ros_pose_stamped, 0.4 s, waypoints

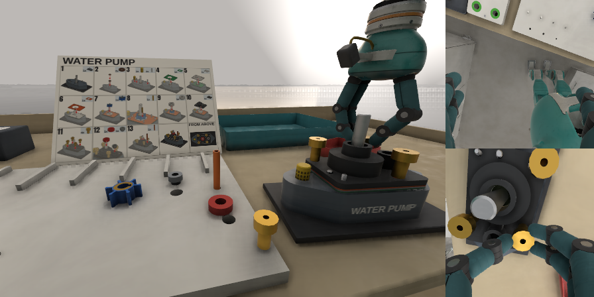R 342 -397 110, -1 -1 -100, 99 -12 0, 16, tips 0 -16 144, 12 17 146, -12 18 146. L 344 275 398, 0 0 -100, 0 -100 0, 126, tips 0 75 145, 12 -74 147, -12 -74 147. Base. Head -29 18. Camera 190 -45 187, 83 -45 -31, -48 -88 0
right_pose: {position: {x: 0.3422, y: -0.3968, z: 0.1101}, orientation: {x: 0.750, y: 0.662, z: -0.004, w: 0.000}}
right_gripper: {position: 0.0163}
right_thumb: {thumb_x: 0.0000, thumb_y: -0.0156, thumb_z: 0.1439}
right_index: {index_x: 0.0115, index_y: 0.0175, index_z: 0.1457}
right_middle: {middle_x: -0.0115, middle_y: 0.0181, middle_z: 0.1457}
left_pose: {position: {x: 0.3437, y: 0.2749, z: 0.3980}, orientation: {x: 1.000, y: 0.001, z: 0.000, w: 0.000}}
left_gripper: {position: 0.1261}
left_thumb: {thumb_x: 0.0000, thumb_y: 0.0751, thumb_z: 0.1454}
left_index: {index_x: 0.0115, index_y: -0.0741, index_z: 0.1465}
left_middle: {middle_x: -0.0115, middle_y: -0.0741, middle_z: 0.1465}
base: {forward: 0.0000, left: 0.0000, turn_left: 0.000}
head: {pan: -0.499, tilt: 0.319}

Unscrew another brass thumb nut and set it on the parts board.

right_pose: {position: {x: 0.3422, y: -0.3958, z: 0.1102}, orientation: {x: 0.448, y: 0.894, z: -0.002, w: -0.005}}
right_gripper: {position: 0.0009}
right_thumb: {thumb_x: 0.0000, thumb_y: -0.0023, thumb_z: 0.1389}
right_index: {index_x: 0.0115, index_y: 0.0055, index_z: 0.1417}
right_middle: {middle_x: -0.0115, middle_y: 0.0068, middle_z: 0.1421}
left_pose: {position: {x: 0.3437, y: 0.2754, z: 0.3977}, orientation: {x: 1.000, y: 0.001, z: 0.000, w: 0.000}}
base: {forward: -0.0001, left: 0.0000, turn_left: 0.000}
head: {pan: -0.496, tilt: 0.317}
